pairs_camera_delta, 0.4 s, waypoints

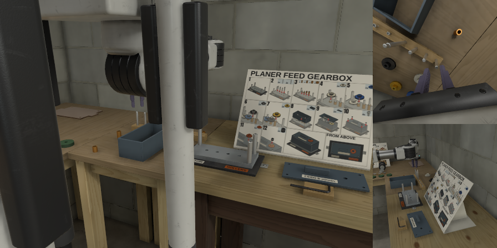R -203 -84 1180, 0 95 31, -94 11 -32, 26. Base. Camera 399, -1 -95 -31

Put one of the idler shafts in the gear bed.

position x=-5 y=+44 z=+17
